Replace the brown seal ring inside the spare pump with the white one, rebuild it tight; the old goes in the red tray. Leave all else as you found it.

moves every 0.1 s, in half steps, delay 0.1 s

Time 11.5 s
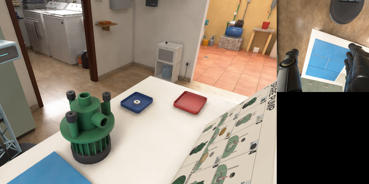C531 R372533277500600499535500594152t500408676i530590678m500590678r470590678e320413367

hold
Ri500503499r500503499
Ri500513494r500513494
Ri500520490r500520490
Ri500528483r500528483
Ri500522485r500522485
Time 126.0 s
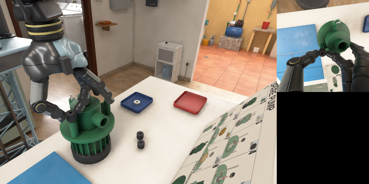C531 R461562335505600506566493575019t500477675i530595676m500519678r470598675e362430346

R502496501497402501500
R500498500497404501500
R501498503497404501500e491540454
R500500500497418501500
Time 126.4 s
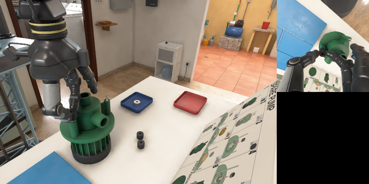C531 R461562335500600506501494600019t500477675i530595676m500519678r470598675e359438336

R499500497498454499500
hold
R502500501500500500500
hold
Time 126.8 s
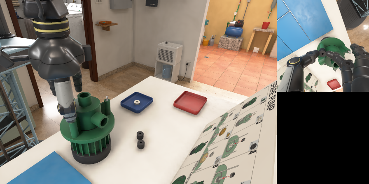C531 R460561335498600504463496593019t500477675i530595676m500519678r470598675e357442331

R502498501500500500500
R502490501
R500482500
R500478500
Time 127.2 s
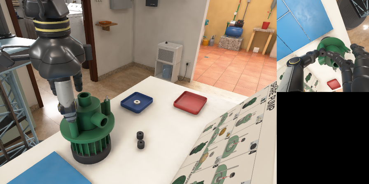C531 R461561335498600504463495593019t500477675i530595676m500519678r470598675e357442331

R503474504500504500500
R509464509500512500500
R523458522500528500500
R546462543500556500500
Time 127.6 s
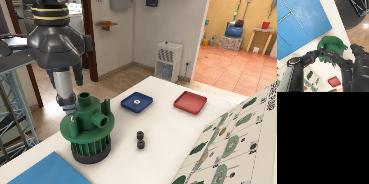C531 R462555335498600504467496594019t500477675i530595676m500519678r470598675e356439333

R564474556499576502500e560470550
R571492562499582502500
R566506562500580500500
R565516559501580498500
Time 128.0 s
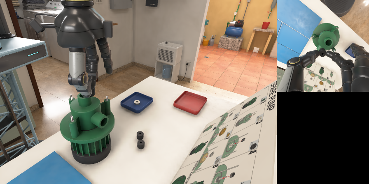C531 R473550346500600504514496599019t500477675i530595676m500519678r470598675e367433343

R564526561501580498500
R563538558498578499500e572502540
R562548556498574499500
R559558554498572499500t500512496i500499500m500478490r500498500
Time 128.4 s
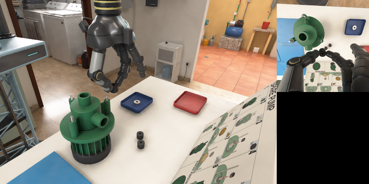C531 R487555358502600504566496575019t500477675i530595676m500519678r470598675e383432353

R555572552499568497500
R552586549499562497500
R543598540501552498500m500479491r500499501
R534604531501542498500
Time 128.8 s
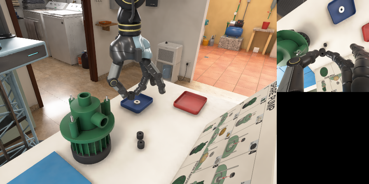C531 R499569369504600502594496534019t500477675i530594676m500519677r470595676e400436360

R523608522498530499500e569548508
R517608517498520499500e563550503
R509602509499512497500e554548499
R503586504
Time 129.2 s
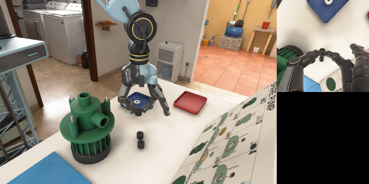C531 R505591375503600501599497510019t500477675i530594676m500519677r470595677e415446362

R498560499
R498540499
R498524499
R498516499
